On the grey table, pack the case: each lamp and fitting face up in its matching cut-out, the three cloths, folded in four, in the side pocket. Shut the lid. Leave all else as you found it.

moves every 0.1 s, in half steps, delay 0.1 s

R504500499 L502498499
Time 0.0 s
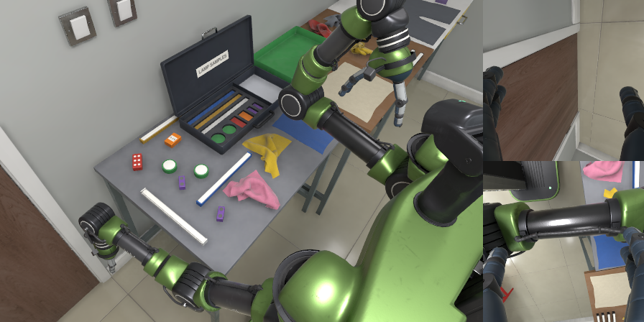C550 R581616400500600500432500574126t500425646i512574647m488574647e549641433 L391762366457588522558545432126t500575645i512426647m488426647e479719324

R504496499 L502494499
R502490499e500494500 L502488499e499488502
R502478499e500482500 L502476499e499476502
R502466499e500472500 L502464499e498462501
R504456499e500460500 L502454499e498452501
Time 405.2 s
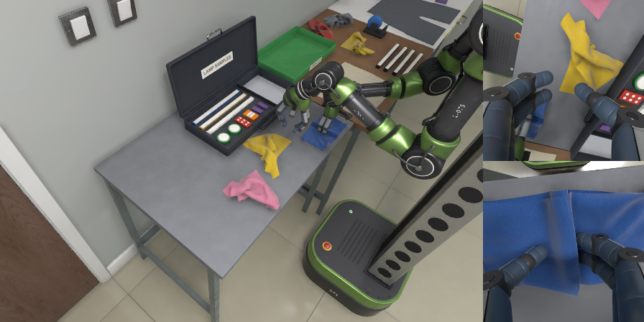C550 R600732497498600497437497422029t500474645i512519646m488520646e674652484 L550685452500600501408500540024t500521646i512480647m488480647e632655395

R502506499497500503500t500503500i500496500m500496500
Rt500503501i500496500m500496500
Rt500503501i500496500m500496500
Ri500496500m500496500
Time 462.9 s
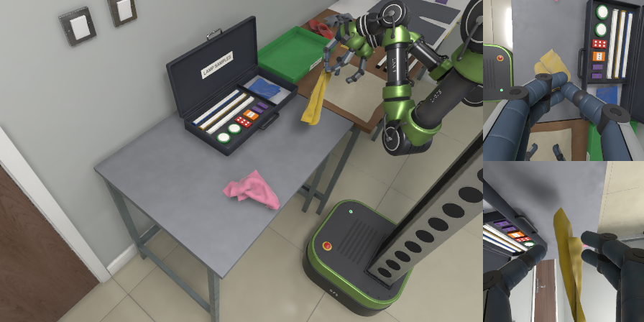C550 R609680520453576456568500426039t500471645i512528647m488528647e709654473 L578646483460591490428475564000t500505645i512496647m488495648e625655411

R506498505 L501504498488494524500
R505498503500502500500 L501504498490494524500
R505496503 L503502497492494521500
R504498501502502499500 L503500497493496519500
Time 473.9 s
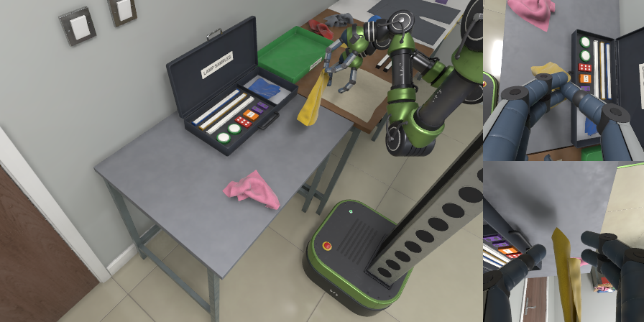C550 R604691517463584460574500432039t500471645i512528647m488528647e707655477 L578647482442578478431466563000t500505645i512496647m488495648e627655410

hold
hold
hold
hold
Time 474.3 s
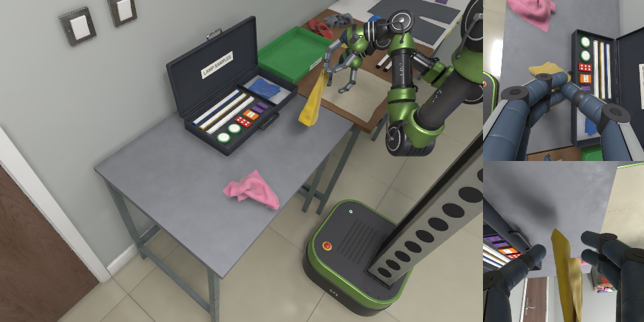C550 R604691517463584460574500432039t500471645i512528647m488528647e707655477 L578647482442578478431466563000t500505645i512496647m488495648e627655410

hold
hold
hold
hold
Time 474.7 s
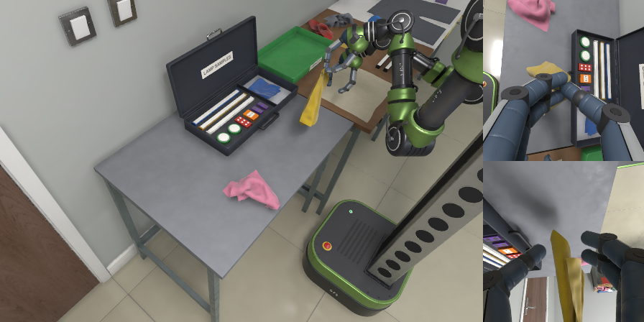C550 R604691517463584460574500432039t500471645i512528647m488528647e707655477 L578647482442578478431466563000t500505645i512496647m488495648e627655410

hold
hold
hold
hold
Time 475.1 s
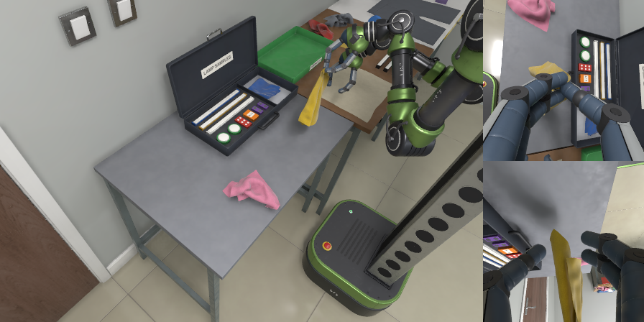C550 R604691517463584460574500432039t500471645i512528647m488528647e707655477 L578647482442578478431466563000t500505645i512496647m488495648e627655410

hold
hold
hold
hold
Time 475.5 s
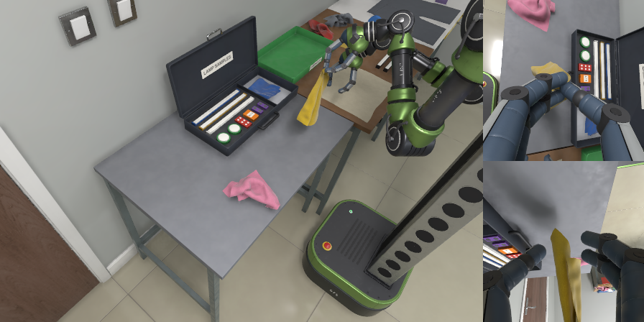C550 R604691517463584460574500432039t500471645i512528647m488528647e707655477 L578647482442578478431466563000t500505645i512496647m488495648e627655410

hold
hold
hold
hold
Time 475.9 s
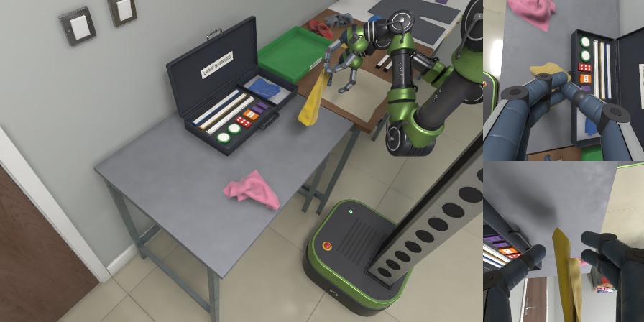C550 R604691517463584460574500432039t500471645i512528647m488528647e707655477 L578647482442578478431466563000t500505645i512496647m488495648e627655410

hold
hold
hold
hold
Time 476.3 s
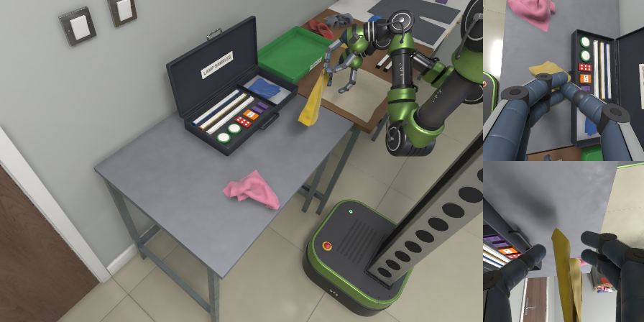C550 R604691517463584460573500432039t500471645i512528647m488528647e707655477 L578647482442578478431466563000t500505645i512496647m488495648e627655410

hold
hold
hold
hold
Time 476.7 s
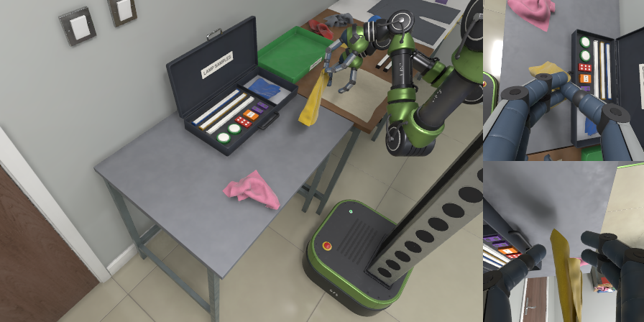C550 R604691517463584460574500432039t500471645i512528647m488528647e707655477 L578647482442578478431466563000t500505645i512496647m488495648e627655410

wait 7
R498500494500498500500t500497501i500502500m500502500
R494500487500496500500
R488502479502492499500t500498500
R481502472502490499500
R476502467503488497500
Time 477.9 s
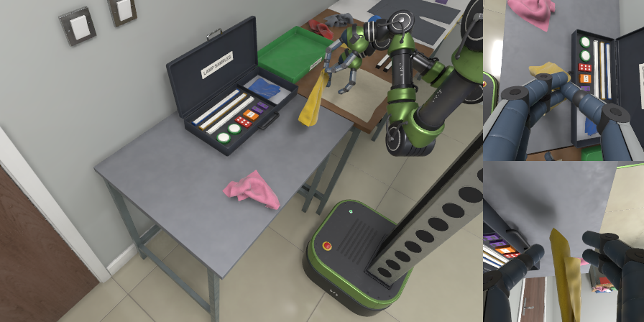C550 R603692515465584459576500434043t500469646i512530647m488529647e706655478 L578647482442578478431466563000t500505645i512496647m488495648e627655410

R475504464503488497500
R474504462503488497500
R474504462504488499500
R474504462502488499500
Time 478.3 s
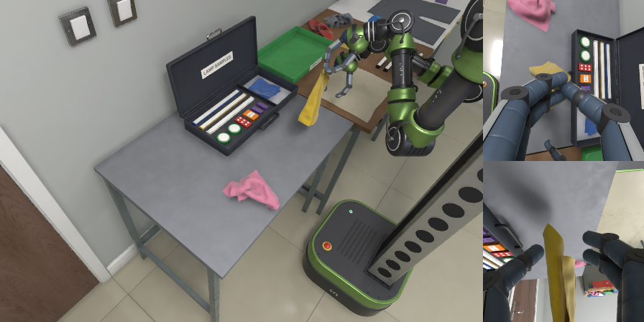C550 R598693509469586458580500440043t500469645i512530647m488529647e704655480 L578647482442578478431466563000t500505645i512496647m488495648e627655410

R477504465502488499500
R481502472502490499500
R486500479
hold
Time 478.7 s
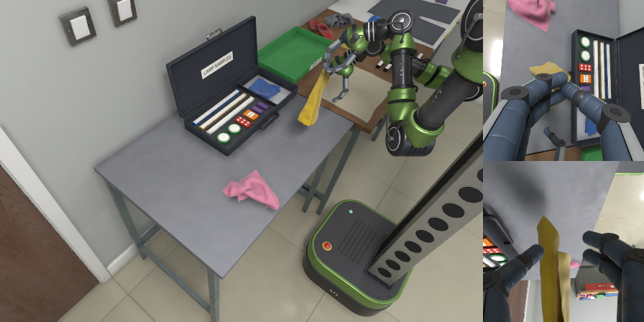C550 R594693504472586458584500446043t500469645i512530647m488529647e702655482 L578647482442578478431466563000t500505645i512496647m488495648e627655410

hold
hold
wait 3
R501500498
hold
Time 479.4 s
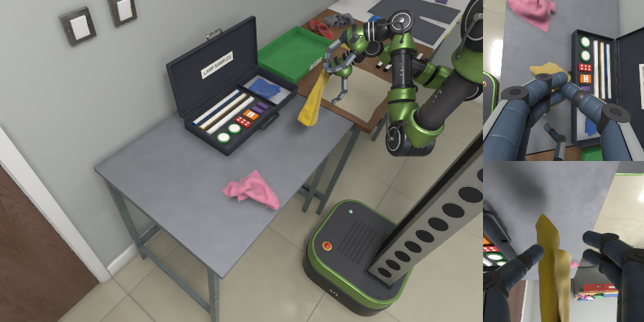C550 R593693503473586458584500446043t500469645i512530647m488529647e702655482 L578647482442578478431466563000t500505645i512496647m488495648e627655410

hold
hold
hold
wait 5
R499500496t500505500i500494499m500495499
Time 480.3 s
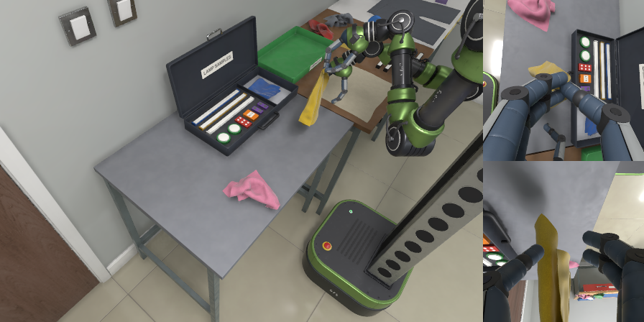C550 R594694503473586458584500446043t500469645i512530647m488529647e702655482 L578647482442578478431466563000t500505645i512496647m488495648e627655410

R496500493498500501500
R490504486495500504500i500495500m500495500
R486506481491500505500i500498500m500498500
R483508476490500507500t500506498i500496499m500495499
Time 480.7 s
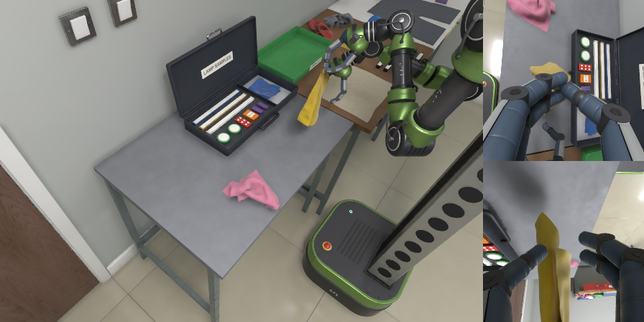C550 R592694502472585456584500446034t500474645i512524647m488525646e702655482 L578647482442578478431466563000t500505645i512496647m488495648e627655410

R481508472488500508500t500502500i500498500m500499500
R481506472490500507500t500500501i500501500
R482506474490500507500t500498501i500502501
R484506475
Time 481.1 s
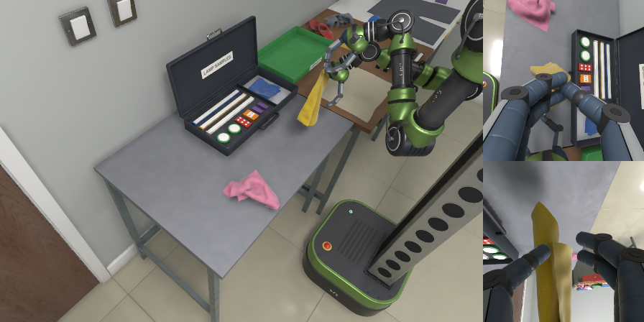C550 R589695497468581450584500446030t500476645i512523646m488523646e701655483 L578647482442578478431466563000t500505645i512496647m488495648e627655410

R485504477495500504500m500501500
R488504479
R490502480
R492502481
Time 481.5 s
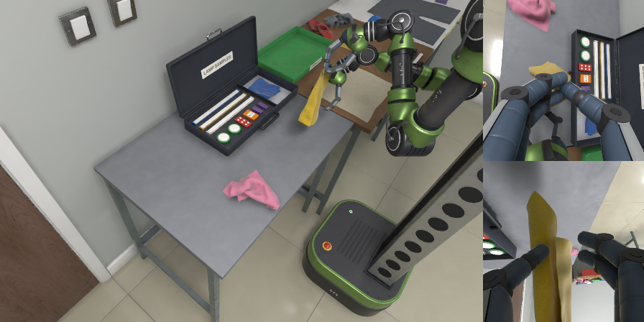C550 R586696493467579448584500446032t500475645i512524647m488524646e700655483 L578647482442578478431466563000t500505645i512496647m488495648e627655410

R492500481
R494500485
R497500488
hold
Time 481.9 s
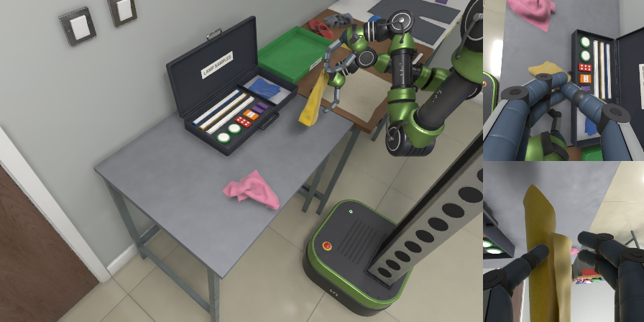C550 R585697491467579448584500446032t500475645i512524647m488524646e700655483 L578647482442578478431466563000t500505645i512496647m488495648e627655410

hold
hold
hold
hold
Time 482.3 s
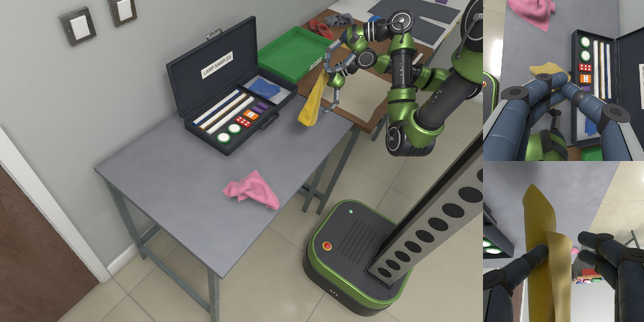C550 R585697490467579448584500446032t500475645i512524647m488524646e700655483 L578647482442578478431466563000t500505645i512496647m488495648e627655410

hold
hold
hold
hold
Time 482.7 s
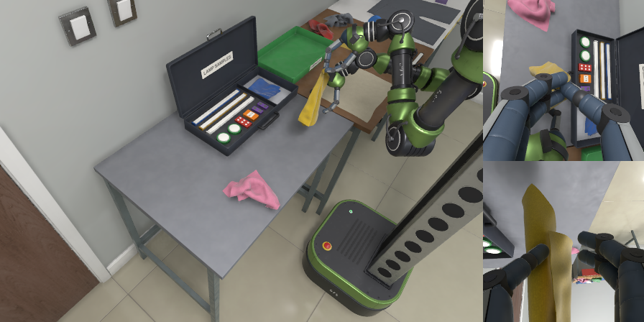C550 R585697490467579448584500446032t500475645i512524647m488524646e700655483 L578647482442578478431466563000t500505645i512496647m488495648e627655410

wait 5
R499500498t500505500i500494500m500495500
R499500496
R496500495t500505500i500494500
R496500493t500505500i500494500m500495500
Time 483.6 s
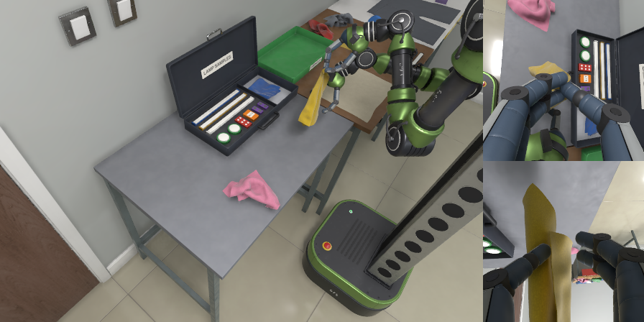C550 R584697490467579448584500446024t500479645i512520647m488520646e700655483 L578647482442578478431466563000t500505645i512496647m488495648e627655410

R496500495t500505500i500494500m500495500
R496502495t500505500i500494500m500495500
Rt500505500i500494499m500495500
Rt500505500i500494499m500495500
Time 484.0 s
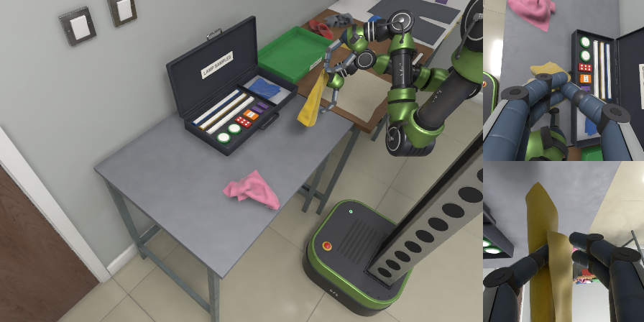C550 R583697489467579448584500446012t500485645i512513647m488515647e699655483 L578647482442578478431466563000t500505645i512496647m488495648e627655410

Rt500505500i500494500m500495500
Rt500505500i500495500m500495500
Rt500505500i500495500m500495500
Rt500505500i500495500m500495500
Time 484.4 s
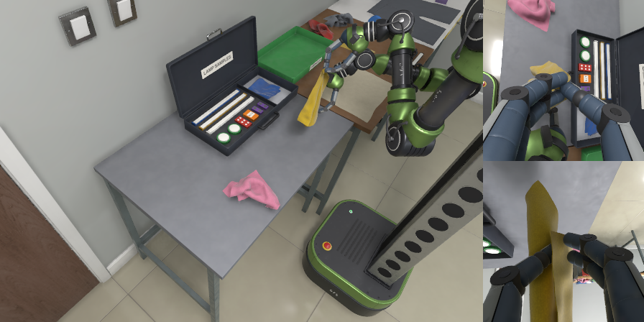C550 R583697489467579448584500446000t500491645i512507647m488509647e699655483 L578647482442578478431466563000t500505645i512496647m488495648e627655410

Rt500505500i500495500m500495500
Rt500505500i500494500m500495500
Rt500506499m500494500
Rt500505498i500495498m500497499
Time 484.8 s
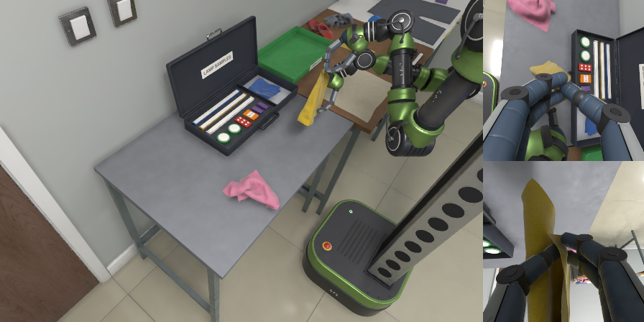C550 R583697489467579448584500446000t500493647i512505648m488506648e699655483 L578647482442578478431466563000t500505645i512496647m488495648e627655410

Rt500510496i500491496m500493497
Rt500514493i500488494m500490495
Rt500515493i500487494m500489495
hold
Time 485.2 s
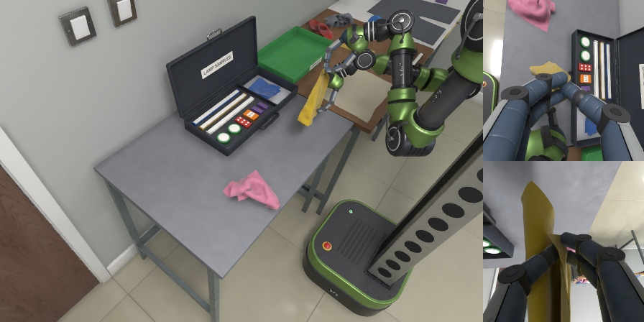C550 R583697489467579448584500446000t500493647i512505648m488505648e699655483 L578647482442578478431466563000t500505645i512496647m488495648e627655410

hold
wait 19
R509494504502500499500 L501500498503500495500
R518488511505502496500 L502502493504500491500
R531480522510504493500 L503504489507500481500
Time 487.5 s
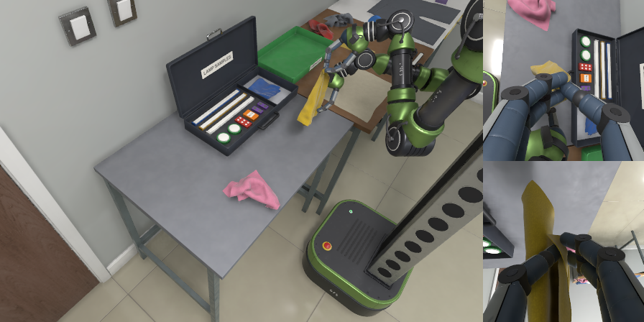C550 R584697490467579449584500446000t500494647i512505648m488505647e700655483 L578647482444580479430467563000t500505645i512496647m488495648e627655410

R543474531514506490500 L506508484509500474500
R551468537516508489500 L505510482512502469500
R556466542518510489500 L505512482513502467500
R559466543519510486500 L505514482515502464500
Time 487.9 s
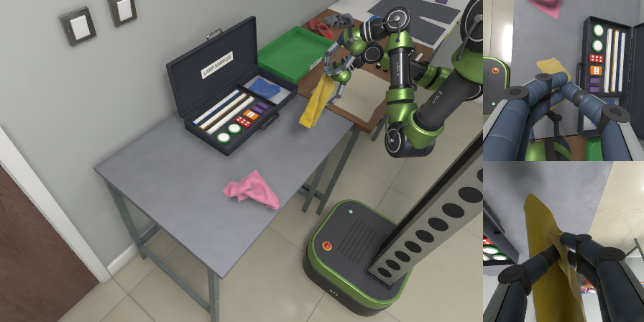C550 R593692497470585457581500442000t500494647i512505648m488505647e705655482 L579649480458589485425475562000t500505645i512496647m488495648e626655408

R560464543519508486500 L507516481515502464500
R559458537520506484500 L511520480511502468500
R558452533522506481500 L513526480510502470500
R556448527525504478500 L517532480509502472500
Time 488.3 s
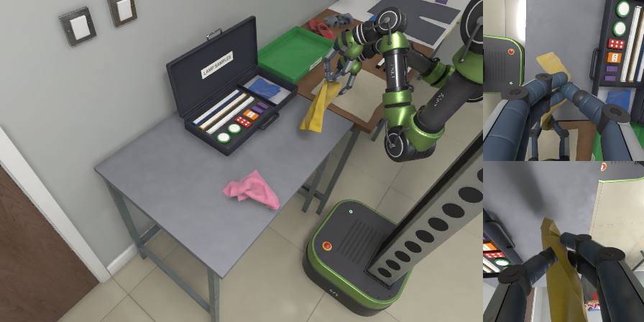C550 R603685504476592469579500438000t500494647i512505648m488505647e708655480 L581653477476597492422486561000t500505645i512496647m488495648e625655405

R555444524526502476500 L521538479507500475500
R554440520526500476500 L524540481505500476500
R553440518526500474500 L524542481504500478500
R553442518526500476500 L522540481504502478500
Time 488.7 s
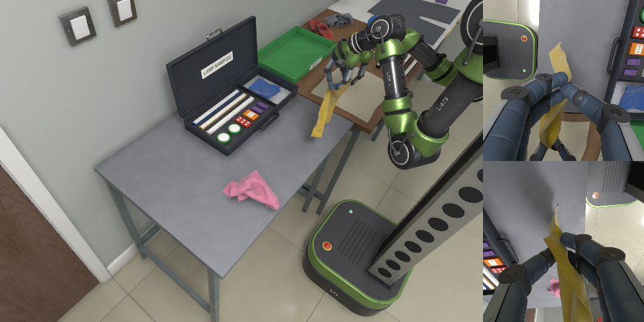C550 R613676509489598484578498437000t500494647i512505648m488505647e707655481 L585660474491600496421496561000t500506645i512496647m488495648e627655399

R549446517524500476500 L520538482505502480500
R539456513520500482500 L516530485504502484500
R528468509513500486500 L513522488503500489500
R516482504508500491500 L508512493502500493500
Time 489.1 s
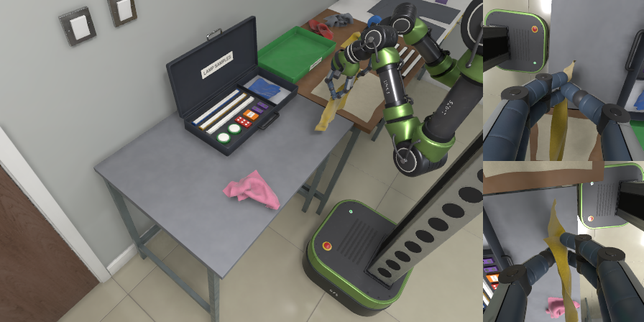C550 R620668512501600496577497437000t500494647i512505648m488505647e705655482 L588666471501600498421502562000t500506646i512496647m488495648e629655394

R508490500
hold
hold
hold
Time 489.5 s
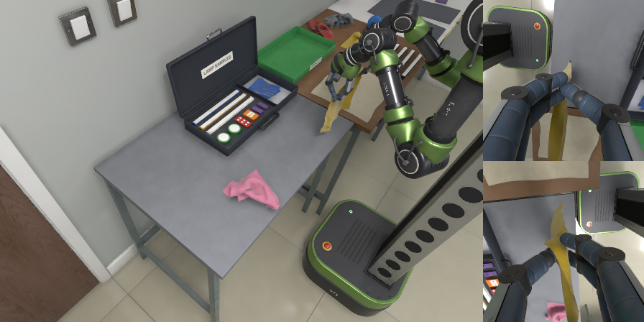C550 R621667512502600498577497436000t500494647i512505648m488505647e704655482 L588667471503600498422503562000t500506646i512496647m488495648e629655394

hold
hold
hold
hold
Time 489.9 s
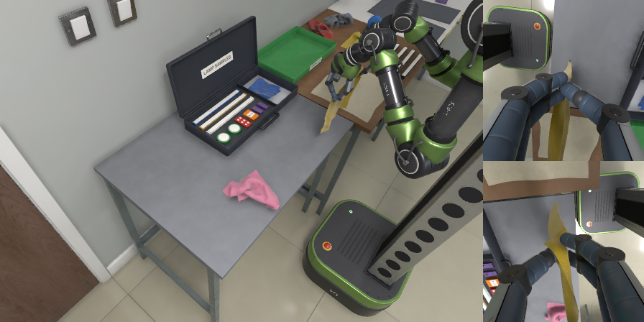C550 R621667512503600498577497436000t500494647i512505648m488505647e704655482 L588667471503600498421503562000t500506646i512496647m488495648e629655394

hold
hold
hold
hold
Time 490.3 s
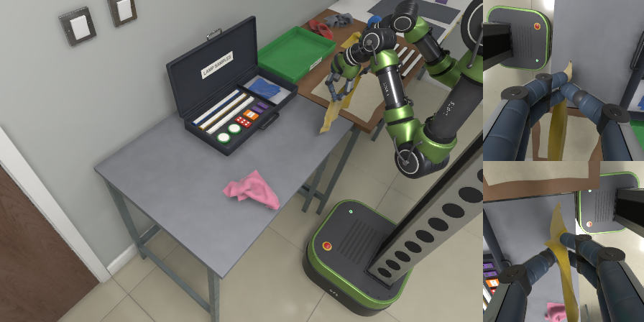C550 R621667512503600498577497436000t500494647i512505648m488505647e704655482 L588667471503600498421503562000t500506646i512496647m488495648e629655394

hold
hold
hold
hold
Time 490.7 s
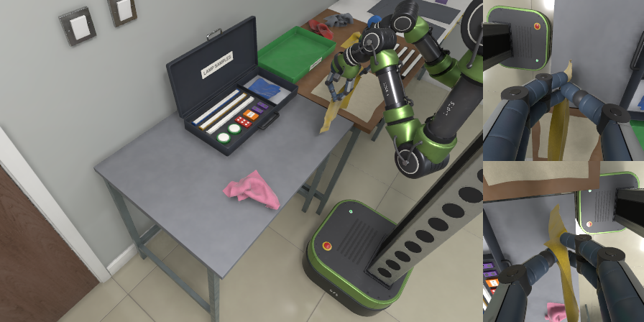C550 R621667512503600498577497436000t500494647i512505648m488505647e704655482 L588667471503600498421503562000t500506646i512496647m488495648e629655394

hold
hold
hold
hold
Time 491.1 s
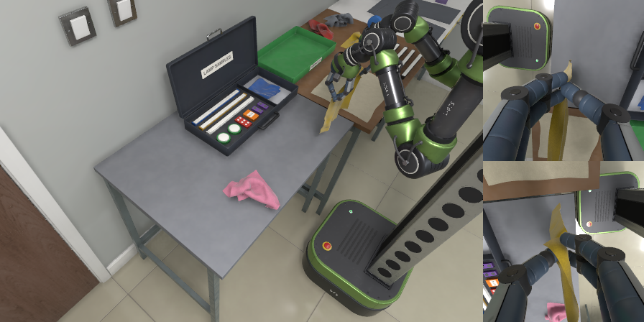C550 R621667512503600498577497436000t500494647i512505648m488505647e704655482 L588667471503600498421503562000t500506646i512496647m488495648e629655394

hold
hold
hold
hold
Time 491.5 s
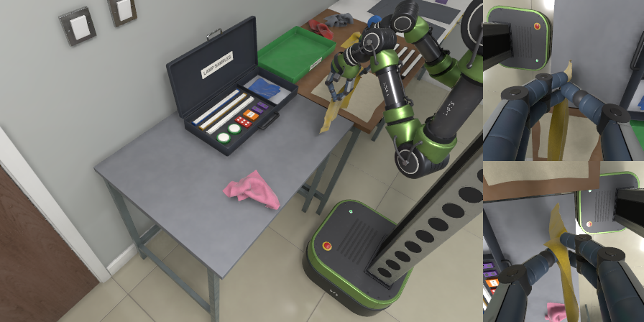C550 R621667512503600498577497436000t500494647i512505648m488505647e704655482 L588667471503600498421503562000t500506646i512496647m488495648e629655394

hold
hold
hold
R508504493 L508504493
R518508489 L517508487
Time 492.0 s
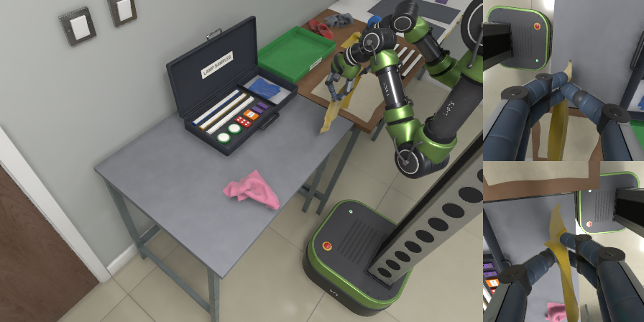C550 R621667512503600498577497436000t500494647i512505648m488505647e704655482 L588667471503600498421503562000t500506646i512496647m488495648e630655393

R533518476 L530518475
R544526466 L544524464
R554532457 L552532458
R558534456 L555536455
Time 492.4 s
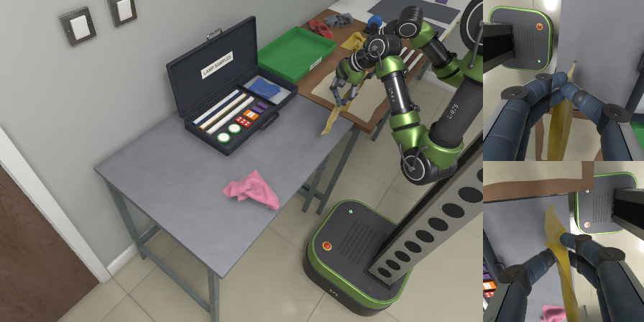C550 R627671507502600498577497436000t500494647i512505648m488505647e715654480 L595671466503600498422503562000t500506646i512496647m488495648e632654384

R554538457 L554540457
R549542463 L549544461
R542546467 L542546467
R538550472 L537550470
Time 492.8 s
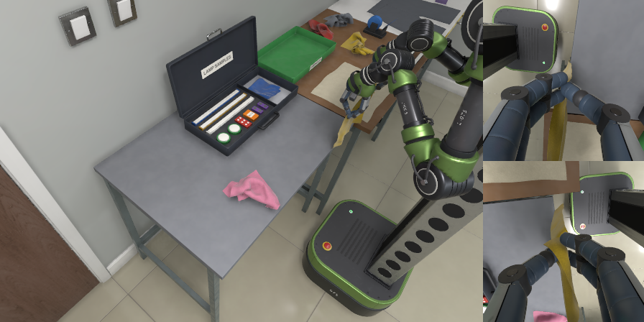C550 R636678500502600498577497436000t500494647i512505648m488505647e729650481 L603678459503600498421503562000t500506646i512496647m488495648e634651370

R533552476 L530552475
R525554480 L525554480
R515554487 L515552487
R505552496 L505552496
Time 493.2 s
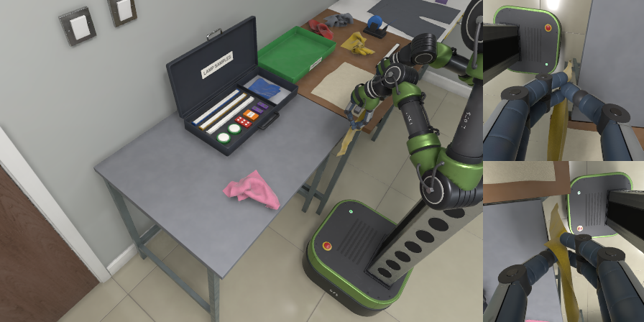C550 R640687496502600498577497437000t500494647i512505648m488505647e737646482 L608687456503600498421503562000t500506646i512496647m488495648e632648362

R493548506 L492548507
R482544516 L481544514
R469534524 L469536524
R463528530 L462528528
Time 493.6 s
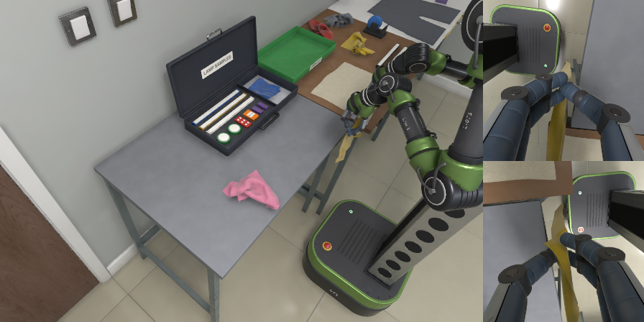C550 R638695498503600498577497437000t500494647i512505648m488505647e735647481 L605695458503600498421504562000t500506646i512496647m488495648e634648364

R456520536 L454520534
R453514539 L451514537
R449510540500500500500 L449512540
R447510540 L449510540
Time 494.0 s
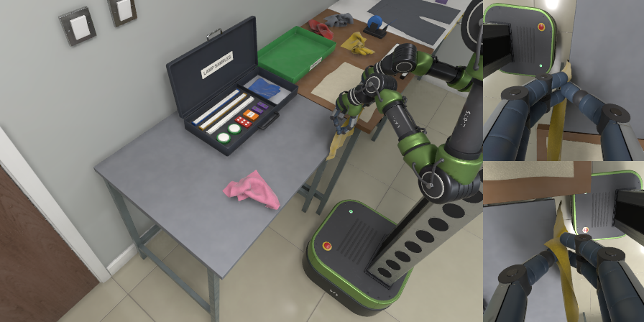C550 R630698505503600498577496437000t500494647i512505648m488505647e726651479 L597698464503600498422504562000t500506646i512496647m488495648e636651373

R447510540 L449510540
R449512540 L447510540
R449512540 L449512540
R451512539 L449512540
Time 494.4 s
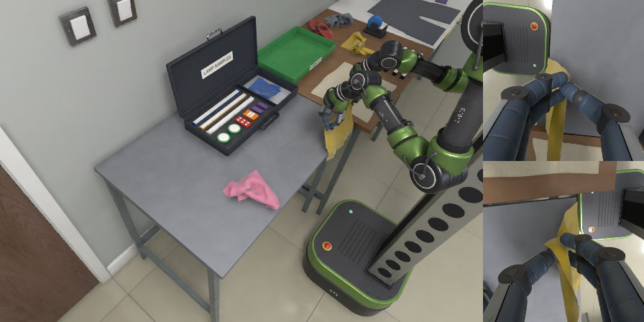C550 R621701512503600497577496437000t500494647i512505648m488505647e715654479 L588701471503600498422504562000t500506646i512496647m488495648e634654383

R451512539 L449512540
R451514539 L449512538
R451514539 L449514538
R449514540 L451514537
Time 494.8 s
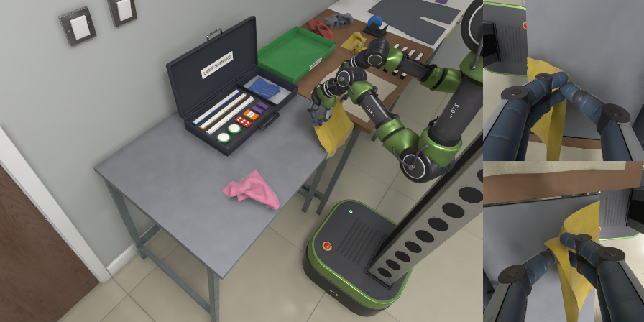C550 R613703518503600497577496437000t500494647i512505648m488505647e708655481 L580703477503600498422504562000t500506646i512496647m488495648e632655390

R451514539 L452516537
R453518539 L452518537
R454522536 L452524537
R454528536 L454528536
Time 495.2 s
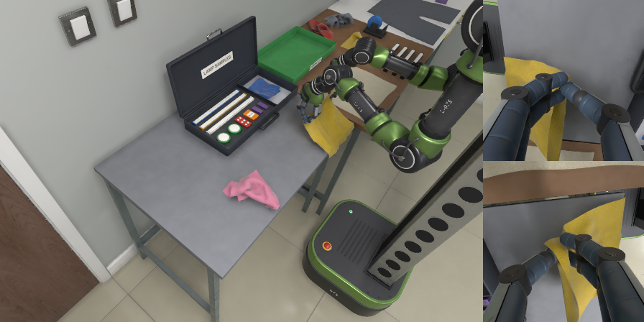C550 R603707526503600497577496437000t500494647i512505648m488505647e696655485 L570707485503600498421504562000t500506646i512496647m488495648e626655401

R456530534 L456530534
R456530534 L456530534
R458528533 L458528533
R461526532 L461526530
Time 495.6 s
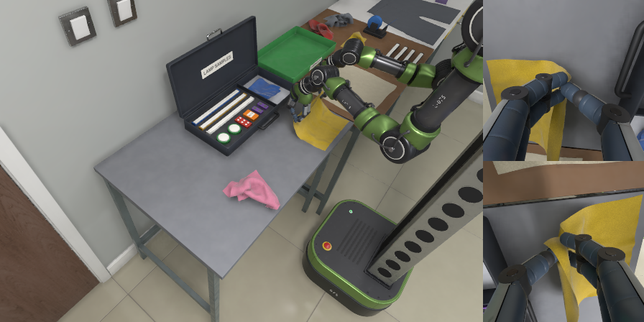C550 R595712532503600497577496437000t500494647i512505648m488505647e687655488 L563712492503600498422504562000t500506646i512496647m488495648e621655409

R470522525 L469522524
R480516516 L478516517
R488508508
hold
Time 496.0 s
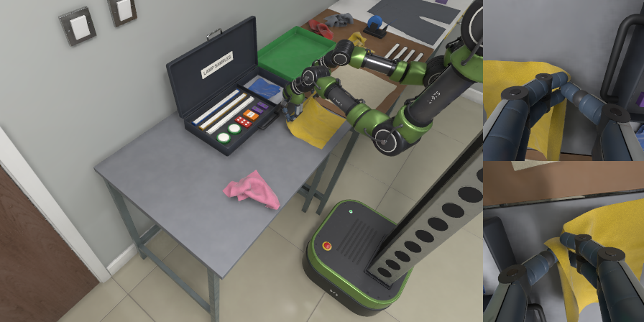C550 R591716536503600497577496437000t500494647i512505648m488505647e682654491 L558716495503600498421504562000t500506646i512496647m488495648e618654413

R500498500 L500498500
hold
hold
hold
R507496496501500502500 L507496494501500502500
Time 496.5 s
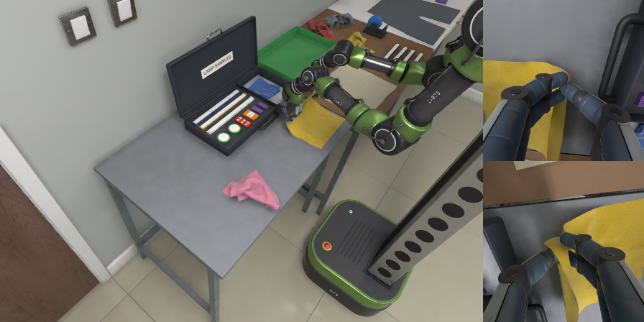C550 R590716536503600498577496437000t500494647i512505648m488505647e682654491 L558715495503600498421503562000t500506646i512496647m488495648e618654413

R514494490504500505500 L514494490504500505500
R528490481507500508500 L528490481507500508500
R540488474510500512500 L540490474510500512500
R547492469512500513500 L549492467512500513500
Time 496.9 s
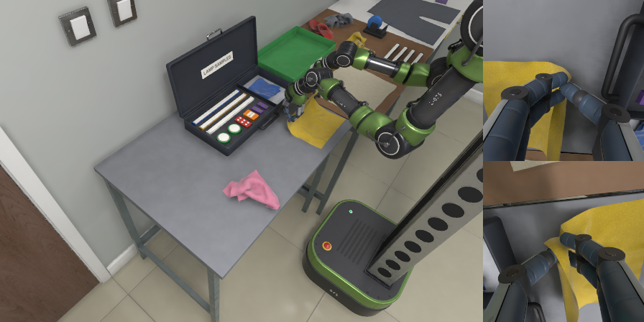C550 R594714534499600501577502437000t500494647i512505648m488505647e688655488 L561714493499600501421498562000t500506645i512496647m488495648e622655408

R553498466513500515500 L552498464513500515500
R553506466513500517500 L553506466513500517500
R553512466513500517500 L553512466513500517500
R553516468513500517500 L553518466513500517500
